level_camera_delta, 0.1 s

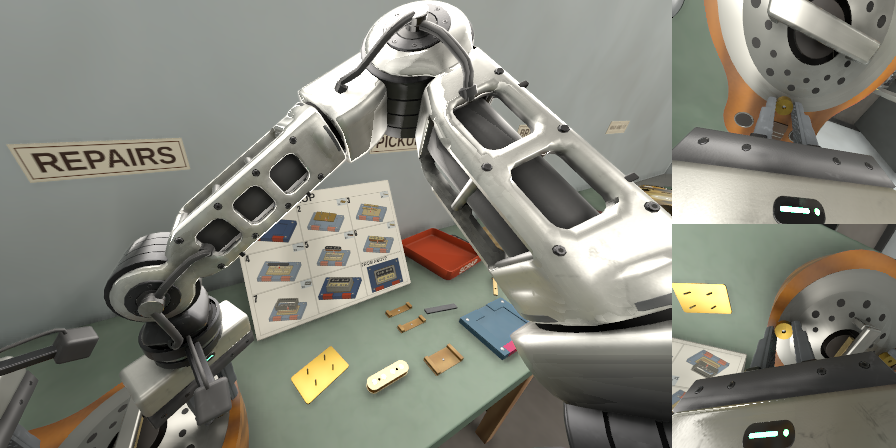R -156 338 159, 0 100 0, -56 0 -83, 23. L -315 338 84, 0 100 0, 56 0 -83, 23. Base. Camera 440, 0 45 89, 100 0 0

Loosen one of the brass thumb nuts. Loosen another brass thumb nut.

R500500500500442500477 L500500500500441500477 B500500500
